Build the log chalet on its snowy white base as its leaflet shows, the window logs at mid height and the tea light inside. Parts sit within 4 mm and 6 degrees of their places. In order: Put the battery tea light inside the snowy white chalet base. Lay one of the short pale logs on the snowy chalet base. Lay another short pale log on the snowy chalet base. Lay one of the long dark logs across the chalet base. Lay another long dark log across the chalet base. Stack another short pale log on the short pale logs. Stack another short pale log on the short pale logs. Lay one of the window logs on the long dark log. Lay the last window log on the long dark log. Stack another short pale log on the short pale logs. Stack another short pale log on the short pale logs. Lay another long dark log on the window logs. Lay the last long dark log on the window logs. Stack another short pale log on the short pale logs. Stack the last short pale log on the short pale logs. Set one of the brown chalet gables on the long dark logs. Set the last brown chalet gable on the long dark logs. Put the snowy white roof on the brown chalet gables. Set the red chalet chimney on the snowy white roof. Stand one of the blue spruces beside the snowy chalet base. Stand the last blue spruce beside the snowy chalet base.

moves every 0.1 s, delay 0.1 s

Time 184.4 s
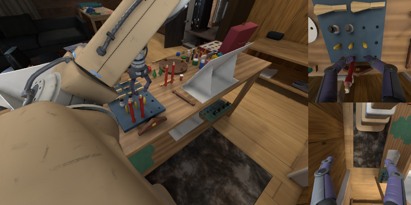C546 R594555244500600500442500582126t500426646i500574647e584481188 L482596370499600501583500556029t500523646i500477646e505497329 E555545

L539511512509497504500
L551514515512496505500e528517474
L557516517514496505500
L559517517514496504500
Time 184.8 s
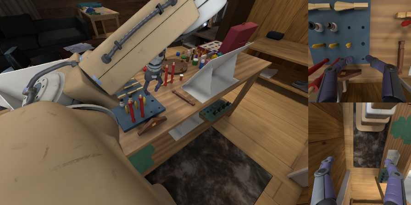C546 R594555244500600500442500582126t500426646i500574647e583481188 L498601376493599514580498560029t500523646i500477646e514503322 E555545

L561518518515496504500
L561518519515495504500
L562519519515496504500e514530492
L557518518515496503500
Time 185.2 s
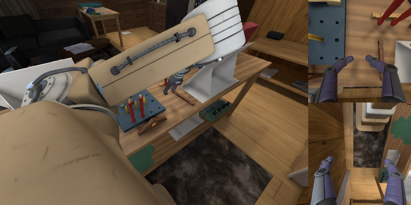C546 R594555244500600500442500582126t500426646i500574647e583481188 L523608385485594532577491564029t500523646i500477646e523515313 E555545

L552519517514497503500
L540517513511497502500
L525513508507498501500
L511508504504500500500
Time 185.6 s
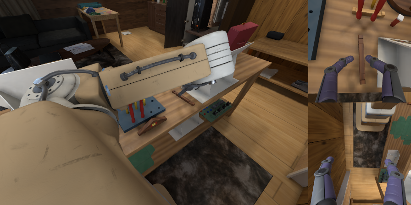C546 R594555244500600500442500582126t500426646i500574647e583481188 L541614391479587544574485565029t500523646i500477646e526529315 E555545

L503504502
hold
hold
hold
hold
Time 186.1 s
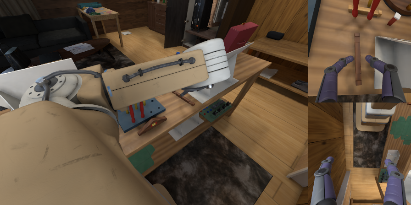C546 R594555244500600500442500582126t500426646i500574647e583481188 L544616393479585547574483565029t500523646i500477646e526532316 E555545

hold
hold
L499500500
hold
L498500500
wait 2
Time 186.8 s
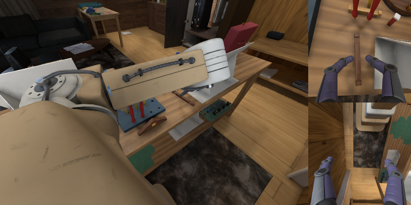C546 R594555244500600500442500582126t500426646i500574647e583481188 L544616393479585547574483565029t500523646i500477646e526532316 E555545

L498507500
L498513500501499500500
L497521500
L497524500
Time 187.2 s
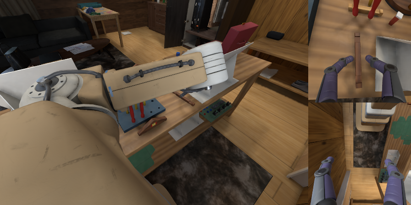C546 R594555244500600500442500582126t500426646i500574647e583481188 L544619393478585548574482565029t500523646i500477646e526534316 E555545

L497521500500500500500
L499513500
L499506499
hold
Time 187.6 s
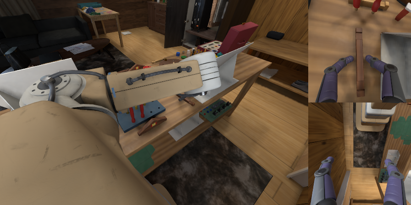C546 R594555244500600500442500582126t500426646i500574647e583481188 L543626393478585548574482565029t500523646i500477646e525540318 E555545

L499502499i500500501
hold
Lt500495500i500504501
Lt500498500i500502500
Lt500490497i500515495
Lt500481492i500528487
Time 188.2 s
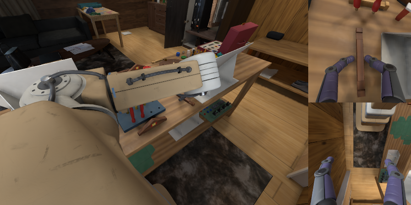C546 R594555244500600500442500582126t500426646i500574647e583481189 L543627394478585548574483565023t500520646i500480646e525540318 E555545

Lt500475488i500535481
Lt500480491i500528486
Li500526487
Li500527486
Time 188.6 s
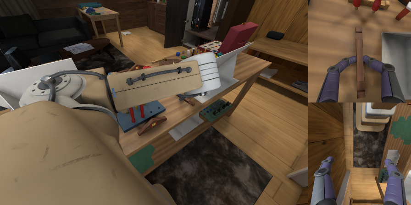C546 R594555244500600500442500582126t500426646i500574647e583481188 L543627393478585548574482565012t500515644i500487644e525540318 E555545

Li500528485
L499499499t500480490i500529484e499495503
L498494499i500530484
L495487498500499500500t500479490
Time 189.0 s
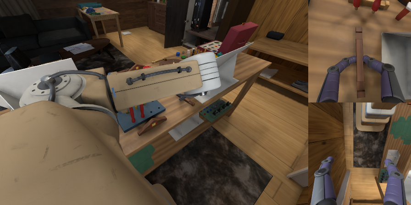C546 R594555244500600500442500582126t500426646i500574647e583481188 L543627393478585548574482565012t500515644i500486644e525540318 E555545

L487475495499497499500i500531483
L477465492498495499500t500478489
L466459490498493498500
L458457487497491498500e492448490
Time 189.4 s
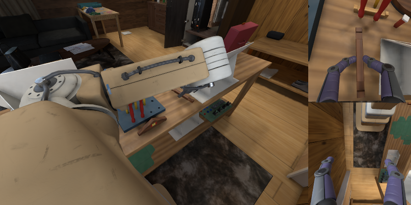C546 R594555244500600500442500582126t500426646i500574647e583481188 L538617392478586546571482568012t500515644i500486644e526529315 E555545

L453454486497489497500e484441494
L452454485496488498500e479443496
L452456485496488498500e476449496
L452457486497489499500e475454493
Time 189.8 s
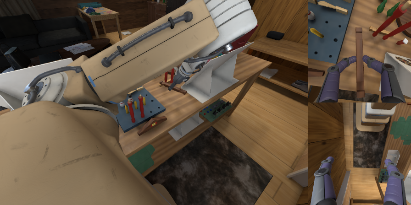C546 R594555244500600500442500582126t500426646i500574647e583481188 L521599387475588540560482578012t500515644i500486644e521507310 E555545

L452456486497489499500e477462489
L451455486497488499500
L453457485497488499500
L451460485497488499500
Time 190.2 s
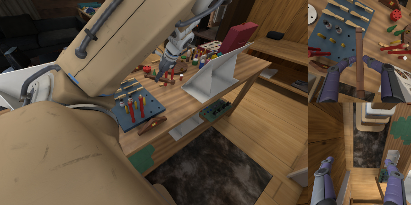C546 R594555244500600500442500582126t500426646i500574647e583481188 L501581381473590533547483587012t500515644i500486644e512491306 E555545

L447466484497488499500
L445476484497487500500
L441487483496486500500e479484501
L437495482496485500500e480487506
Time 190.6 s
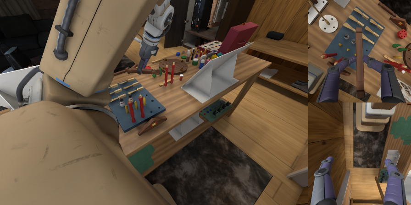C546 R594555244500600500442500582126t500426646i500574647e583481189 L481567374470592525532485594012t500515644i500486644e503481301 E555545

L436499482497485501500e482490509
L435500481498484502500e483492511
L435501480498484502500
L436501480498484502500
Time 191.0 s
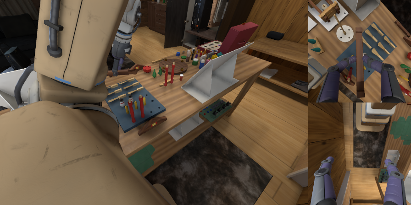C546 R594555244500600500442500582126t500426646i500574647e584481189 L455565366466593514511490599012t500514644i500486644e495476304 E555545

L436500481498485502500
L435500481498485503500
L436500481498485503500e482502526
L435500481498484504500e478503527
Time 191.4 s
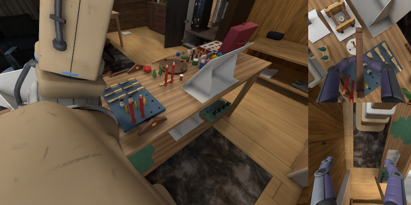C546 R594555244500600500442500582126t500426646i500574647e584481189 L430565358463593503490492599012t500514644i500486644e486474312 E555545

L436500481498485504500
L435501480499485505500
L435501481499485505500e472510530
L438503482499486506500
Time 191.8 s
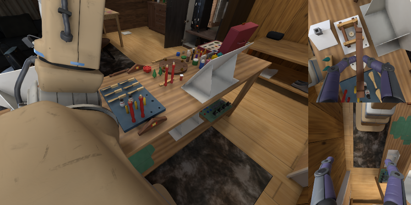C546 R594555244500600500442500582126t500426646i500574647e584481189 L404565350460591492469495595012t500514644i500486644e474475324 E555545

L444511483499487506500
L452524485500489505500e469522530
L463540488500492504500
L471552491500494504500
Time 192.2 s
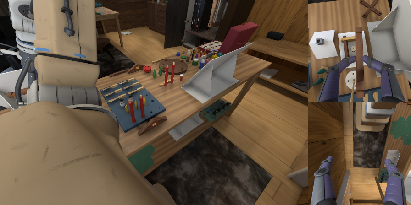C546 R594555244500600500442500582126t500426646i500574647e584481189 L383569344457589484454494589012t500514644i500486644e460482336 E555545

L476559493500495503500t500479490i500532482
L479560493501496503500
L483554495501497502500
L487544496501498502500e476527511
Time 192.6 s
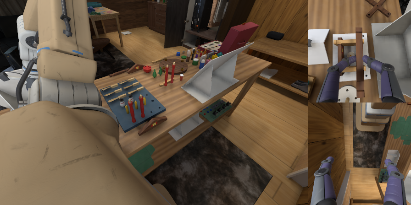C546 R595555244500600500442500582126t500426646i500574647e584481188 L371593340455587479446493584012t500514644i500486644e446496347 E555545

L493531497
L497518498
L499508499
hold
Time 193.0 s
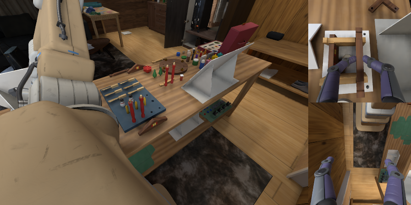C546 R595555244500600500442500582126t500426646i500574647e584481188 L368606339455586478444492583012t500514644i500486644e438506351 E555545

hold
hold
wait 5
L500502498500499500500
L499504498499499499500
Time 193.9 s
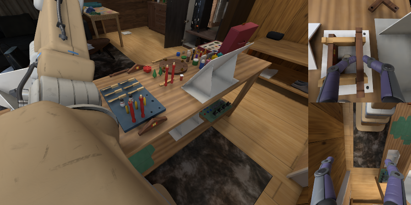C546 R595555244500600500442500582126t500426646i500574647e584481188 L367607339454586478445491583012t500514644i500486644e438506351 E555545

L499505498
L499506498
L500506498
L500506499
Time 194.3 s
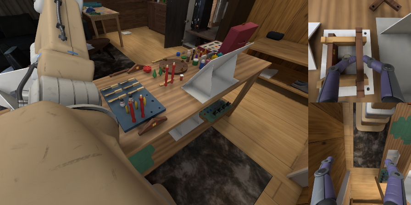C546 R595555244500600500442500582126t500426646i500574647e584481188 L367609338455586477444493582012t500514644i500486644e437507351 E555545

L500506499
L500506499
L500505499
hold
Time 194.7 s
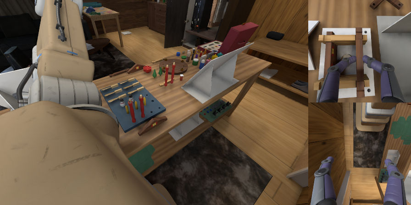C546 R595555244500600500442500582126t500426646i500574647e584481188 L367611339455586477444493582012t500514644i500486644e436509351 E555545

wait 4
L500501498
hold
hold
Lt500480490i500531482
Lt500490496i500516493
Lt500501500i500500501
Lt500502500i500498500
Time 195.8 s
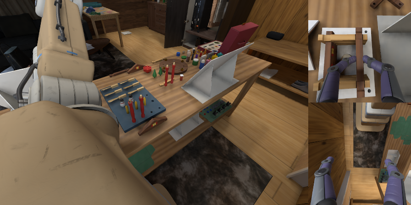C546 R595555244500600500442500582126t500426646i500574647e584481188 L367611338455586477444493582012t500515644i500486645e436509352 E555545

Lt500504500i500496500
hold
hold
Lt500502501i500497501
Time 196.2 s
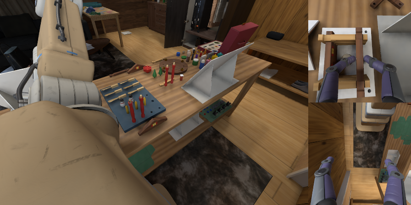C546 R595555244500600500442500582126t500426646i500574647e584481188 L367611338455586477444493582020t500519644i500482645e436509352 E555545

Lt500503501i500496501
L500497498t500504501i500496501
L500492499i500496501
L501481502
L503469506
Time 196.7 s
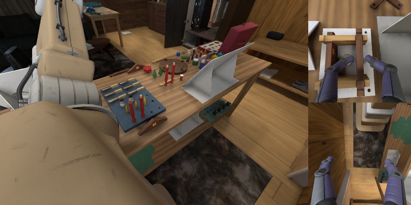C546 R595555244500600500442500582126t500426646i500574647e584481188 L367610338455586477444493582028t500523645i500478646e437508351 E555545

L506457512
L508448518e526467486
L509444522e526468484
L510443524e525472484
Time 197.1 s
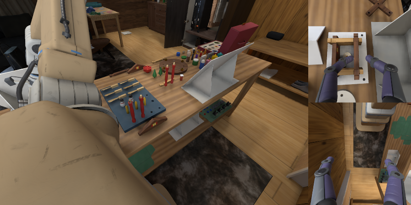C546 R595555244500600500442500582126t500426646i500574647e584481188 L370593344455586478444492583030t500523646i500477646e445498348 E555545

L510442524
L510442525
L511447526
L512452530
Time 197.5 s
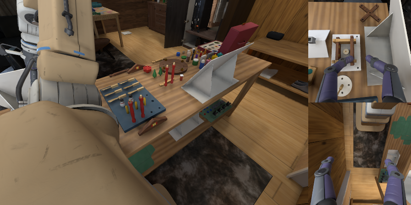C546 R595555244500600500442500582126t500426646i500574647e584481188 L374570354455586478444492583030t500523646i500477646e454488342 E555545

L515465537
L519479545
L521491550
L521498550
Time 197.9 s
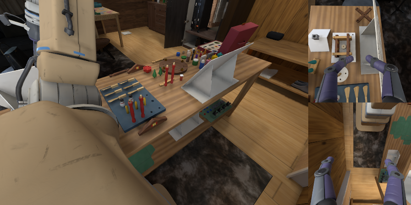C546 R595555244500600500442500582126t500426646i500574647e584481189 L380554370455586477444493582030t500523646i500477646e457487341 E555545

L518500543
L513501530
L507502515
L502501504
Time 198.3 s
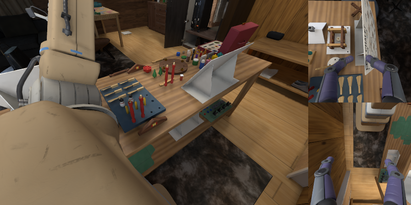C546 R595555244500600500442500582126t500426646i500574647e584481188 L387553387455586477444493582030t500523646i500477646e454494346 E555545

L500501499
hold
hold
B503501500
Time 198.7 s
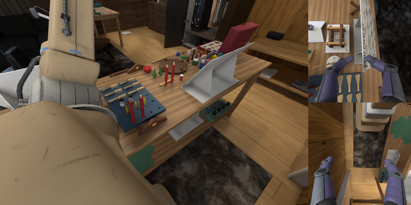C546 R595555244500600500442500582126t500426646i500574647e584481188 L388553389455586477444493582030t500523646i500477646e453495347 E555545

B511504500
B522508500
B531512501
B537514501
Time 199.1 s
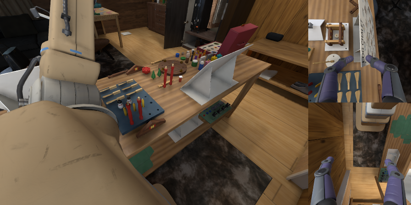C546 R595555245500600500442500582126t500426646i500574647e584481188 L389553390455587477444493582030t500523646i500477646e453495347 E555545

B540515501
B541516501
B539515501
B532512500
